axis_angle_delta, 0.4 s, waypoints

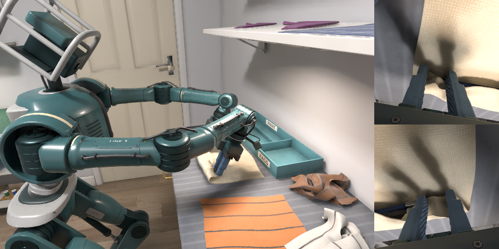R 513 -82 25, -42 2 -91, 0 -100 -2, 26. L 514 93 21, -42 0 -91, 1 -100 0, 26. Base. Camera 345 -774 498, 9 92 -39, 99 -13 -7

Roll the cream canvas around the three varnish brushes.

right position: 0.2 0.0 0.2; rotation: -0.38 -0.92 0.01 0.5
left position: 0.2 0.0 0.2; rotation: 0.34 -0.94 0.03 0.8
base: 0.0 0.0 0.0
